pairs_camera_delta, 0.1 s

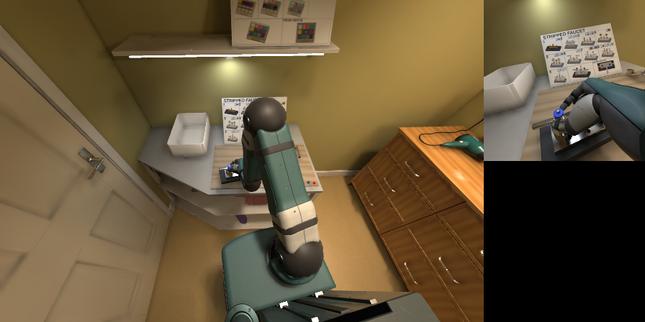R -63 30 888, -70 14 71, 42 -72 56, 13, tips 14 27 125, 16 65 125, 7 45 63. Base. Head -12 52. Camera 821, 0 -62 -78

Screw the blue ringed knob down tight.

position x=-2 y=-2 z=-1 rotation rx=-6.0 ry=+7.6 rz=-22.6 grip=+1 thumb thumb_x=+0 thumb_y=-1 thumb_z=+0 index index_x=+0 index_y=+0 index_z=+0 middle middle_x=+0 middle_y=+0 middle_z=+0 | base forward=+0 left=+0 turn_left=+0.0
